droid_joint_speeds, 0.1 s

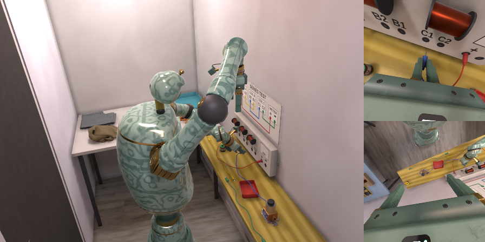R joints 150 23 -99 84 -92 140 -168, 333 -101 587, 0 0 -100, 0 100 0, 110. L joints 45 55 -72 119 41 -92 -68, 472 283 87, 65 19 -74, 27 -96 -1, 11. Torso joints 432. Base. Camera 80 -1139 1072, 3 89 -46, 99 -8 -8

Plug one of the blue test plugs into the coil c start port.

[0.00, 0.00, 0.00, 0.00, 0.00, 0.00, 0.00, 0.00, 0.09, 0.15, -0.04, -0.17, -0.07, 0.60, -0.55, 1.00, 0.000, 0.000, 0.000, 0.00]
